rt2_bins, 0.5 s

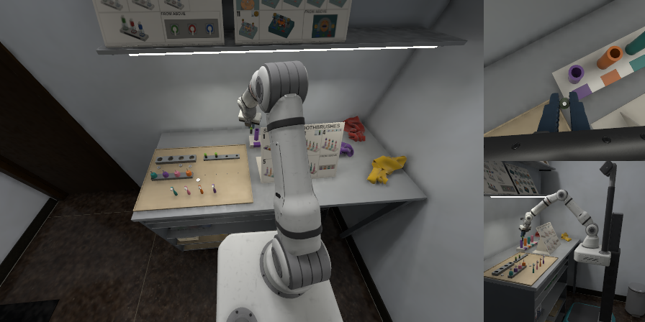R 735 39 172, 40 -17 -90, -39 -92 0, 13. Base. Camera 0 145 759, 63 -4 -77, -7 -100 0

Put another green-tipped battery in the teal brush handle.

0 149 40 144 128 128 115 255 128 128 128
